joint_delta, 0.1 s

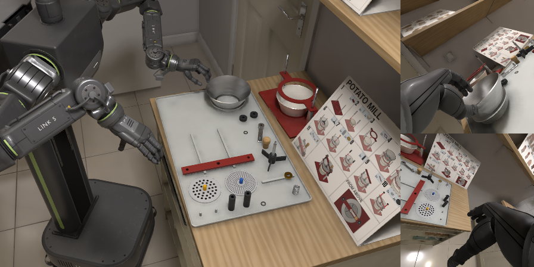R joints 142 87 -120 137 80 -80 51, 401 -299 287, 0 0 -100, 100 0 0, 81, tips 13 -10 103, 18 89 104, 3 90 105, -11 90 102, -24 88 86. L joints 50 76 -98 138 -36 -70 109, 440 256 99, 64 3 -77, -77 -4 -64, 25, tips 13 -20 104, 20 -58 105, 6 -58 105, -8 -34 55, -18 -32 50. Torso joints 746. Base. Camera 692 -921 1012, -16 69 -70, 97 22 0

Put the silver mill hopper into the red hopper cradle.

L497490500484496504506502t500500500i499498500m500498500r500500500l500500500 B500500500
